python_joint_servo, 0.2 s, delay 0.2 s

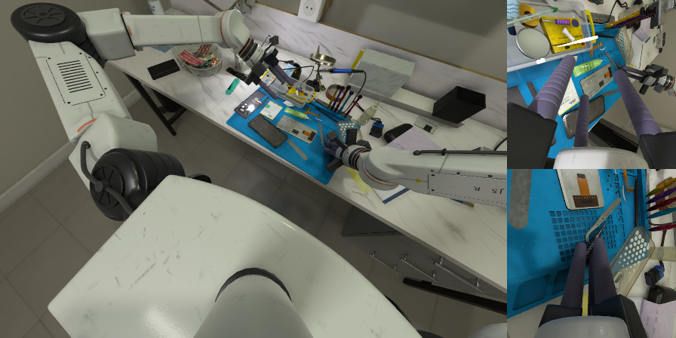R joints 130 30 35 135 18 35 3, 521 -28 22, 50 44 -75, 56 49 67, 15. L joints 118 73 54 108 125 54 -2, 599 234 105, 23 -73 -64, -5 -67 74, 70. Torso joints 583. Camera 103 33 566, 32 21 -92, 55 -83 0
right.servo_j([2.261, 0.516, 0.603, 2.351, 0.314, 0.606, 0.052])
right.gripper.move(0.015)
left.servo_j([2.052, 1.269, 0.944, 1.879, 2.180, 0.935, -0.030])
left.gripper.move(0.070)
torso.move(0.583)

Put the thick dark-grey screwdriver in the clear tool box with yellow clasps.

right.servo_j([2.258, 0.514, 0.604, 2.347, 0.314, 0.605, 0.052])
right.gripper.move(0.008)
left.servo_j([2.215, 1.398, 0.903, 1.869, 1.936, 1.076, 0.069])
